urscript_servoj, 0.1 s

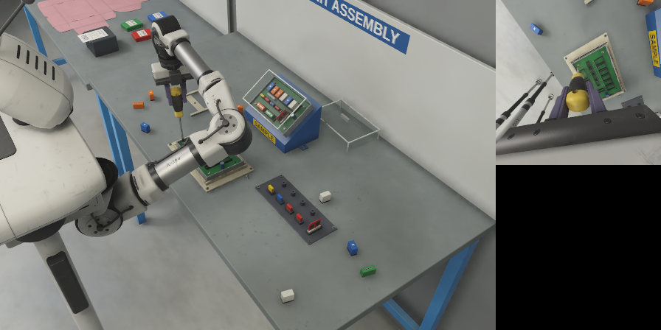R joints 18 109 -68 103 -66 106 18, 592 271 203, 1 -1 -100, 96 -27 1, 31. Torso joints 555. Base. Camera 111 -853 1044, 40 62 -68, 83 -55 -1
servoj([0.3088, 1.9015, -1.1905, 1.7916, -1.1559, 1.8550, 0.3061])
rq_move(182)
set_torso([0.555])
set_base([0.000, 0.000, 0.0000])

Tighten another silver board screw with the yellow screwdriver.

servoj([0.3081, 1.8978, -1.1873, 1.7904, -1.1601, 1.8595, -0.2176])
rq_move(204)
